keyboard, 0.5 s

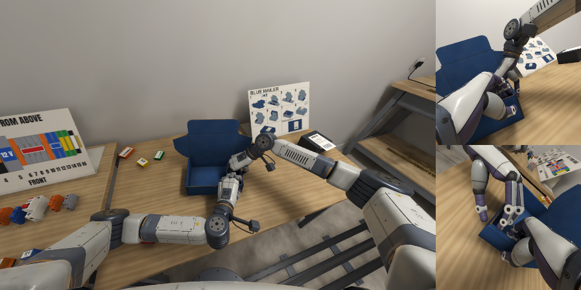R 89 582 380, 1 100 1, -99 2 -15, 16, tips 14 26 124, 21 57 124, 4 57 123, -12 61 121, -27 60 109. L 87 547 310, 38 74 56, 0 60 -80, 27, tips 15 -26 125, 21 -69 126, 4 -68 125, -12 -68 122, -27 -70 109. Base. Head 0 45. Camera 616, 0 70 71, 100 0 0

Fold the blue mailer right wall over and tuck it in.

R> z2 thumb 0 3 0 index 0 3 1 middle 0 2 1 ring -1 2 0 little 0 2 0 L> x15 index 0 1 -2
